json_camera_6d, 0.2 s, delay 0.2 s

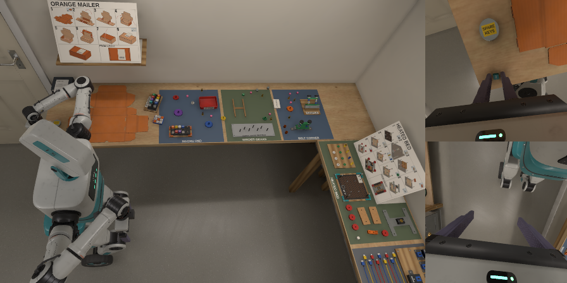R -373 365 1293, -10 50 86, -10 -86 50, 128. L -964 -15 1736, -9 50 86, 100 7 7, 27. Base. Camera 2394, 10 -51 -86
{"right": {"position": [-0.373, 0.365, 1.293], "rotation": [-0.991, 0.035, -0.132, -0.096, -0.863, 0.496], "gripper": 0.128}, "left": {"position": [-0.964, -0.015, 1.736], "rotation": [0.026, -0.860, 0.509, 0.995, 0.069, 0.067], "gripper": 0.027}, "base": [0.000, 0.000, 0.000]}

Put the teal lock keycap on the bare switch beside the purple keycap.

{"right": {"position": [-0.373, 0.365, 1.294], "rotation": [-0.991, 0.035, -0.132, -0.096, -0.863, 0.497], "gripper": 0.128}, "left": {"position": [-0.965, -0.011, 1.743], "rotation": [0.025, -0.860, 0.510, 0.995, 0.071, 0.071], "gripper": 0.000}, "base": [0.000, 0.000, 0.000]}
